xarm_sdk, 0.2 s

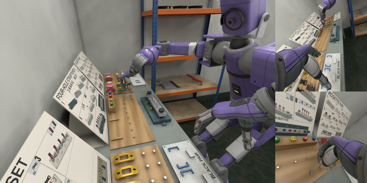R 604 -289 77, 1 -1 -100, 70 -72 1, 7, tips 15 36 124, 24 58 126, 6 59 125, -10 42 58. L 411 315 186, 0 -1 -100, -59 81 -1, 96, tips 15 12 123, 21 -106 124, 4 -106 125, -13 -107 122. Base. Camera 696 554 478, -18 -88 -45, -98 21 -3
right.set_servo_cartesian([604.3, -288.9, 77.2, 179.4, 0.1, 44.3])
right.set_gripper_position(64)
right.move_thumb(14.7, 36.1, 124.0)
right.move_index(23.6, 57.8, 125.6)
right.move_middle(6.2, 58.9, 124.7)
right.move_ring(-9.8, 41.5, 57.9)
left.set_servo_cartesian([411.2, 314.8, 185.7, -179.6, -0.1, -143.9])
left.set_gripper_position(850)
left.move_thumb(15.0, 12.0, 123.1)
left.move_index(21.1, -105.7, 124.2)
left.move_middle(4.0, -106.2, 125.3)
left.move_ring(-12.6, -106.9, 121.5)
base.move(0.0, 0.0, 0.0)

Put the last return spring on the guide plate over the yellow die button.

right.set_servo_cartesian([567.8, -262.5, 77.2, 180.1, -0.1, 53.8])
right.set_gripper_position(0)
right.move_thumb(16.7, 45.1, 121.1)
right.move_index(22.7, 53.2, 124.2)
right.move_middle(6.2, 53.9, 122.7)
right.move_ring(-9.8, 42.3, 56.3)
left.set_servo_cartesian([411.3, 314.8, 185.6, -179.6, -0.1, -143.9])
base.move(-0.2, -0.1, 0.0)
